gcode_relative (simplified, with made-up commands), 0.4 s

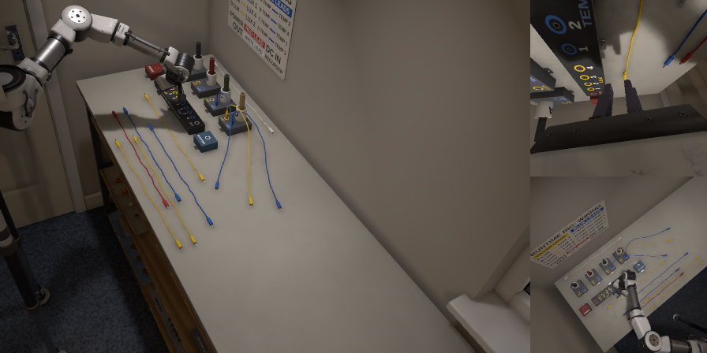R 774 221 939, -15 58 -80, -97 -26 -1, 21. Base. Camera 228 -1294 2047, 42 59 -69, 86 -49 10

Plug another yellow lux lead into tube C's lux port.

G91 G1 X-24.4 Y22.8 Z-16.3 A10.3 B2.4 C-11.0 S21.2
